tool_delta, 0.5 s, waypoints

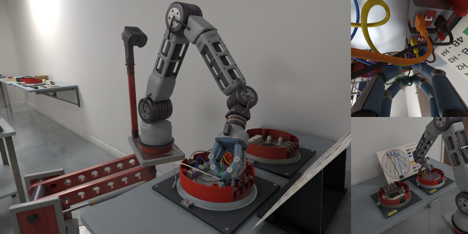R 126 330 572, -34 70 -63, 79 -15 -59, 4, tips 18 -11 148, 18 9 147, -18 11 147, -18 -6 145. Base. Camera 414, -1 27 96, 100 2 0

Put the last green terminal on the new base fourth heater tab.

R501500501500500500496t500506497i500496499m500479490r500518490 B500500500
